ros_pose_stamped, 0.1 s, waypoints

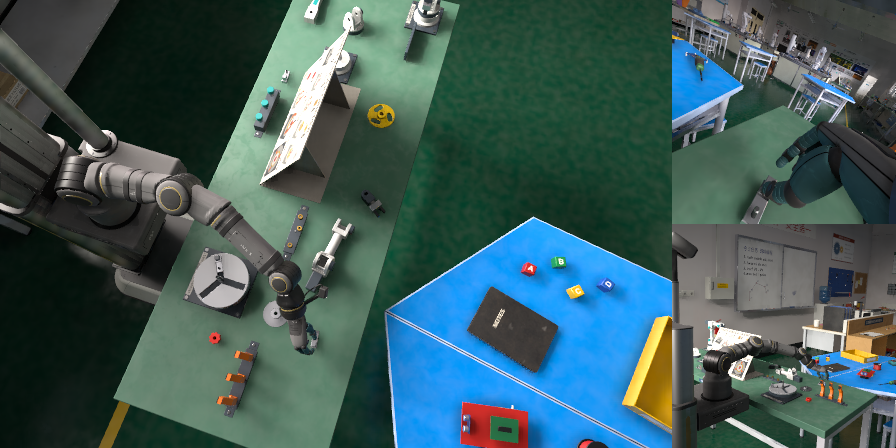R 707 -182 44, 39 -9 -92, 15 -98 16, 11, tips 13 22 105, 13 56 106, 6 36 62. Base. Camera 789 -223 1212, -10 30 -95, 95 31 0
pose: {position: {x: 0.7068, y: -0.1820, z: 0.0438}, orientation: {x: 0.975, y: 0.088, z: 0.194, w: 0.063}}
gripper: {position: 0.0111}
thumb: {thumb_x: 0.0129, thumb_y: 0.0224, thumb_z: 0.1049}
index: {index_x: 0.0132, index_y: 0.0562, index_z: 0.1056}
middle: {middle_x: 0.0057, middle_y: 0.0361, middle_z: 0.0622}
base: {forward: 0.0000, left: 0.0000, turn_left: 0.000}

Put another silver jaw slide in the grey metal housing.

pose: {position: {x: 0.7067, y: -0.1822, z: 0.0253}, orientation: {x: 0.975, y: 0.088, z: 0.194, w: 0.063}}
gripper: {position: 0.0005}
thumb: {thumb_x: 0.0129, thumb_y: 0.0301, thumb_z: 0.1049}
index: {index_x: 0.0133, index_y: 0.0483, index_z: 0.1056}
middle: {middle_x: 0.0056, middle_y: 0.0363, middle_z: 0.0616}
base: {forward: 0.0010, left: 0.0000, turn_left: 0.000}
